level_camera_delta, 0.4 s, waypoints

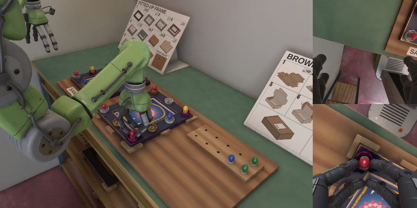R -44 523 626, 0 100 -1, -93 0 36, 17, tips 19 -17 145, 18 16 145, -18 8 143, -18 -8 143. L -475 416 1042, 0 100 0, 80 0 -60, 126, tips 18 74 147, 18 -74 147, -18 -74 147, -18 74 147. Base. Camera 584, 3 56 83, 100 -5 0

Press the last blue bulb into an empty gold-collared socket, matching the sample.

R510470495500500500504t500498500i500502501m500509502r500491502 L500500500500500500500 B500500500
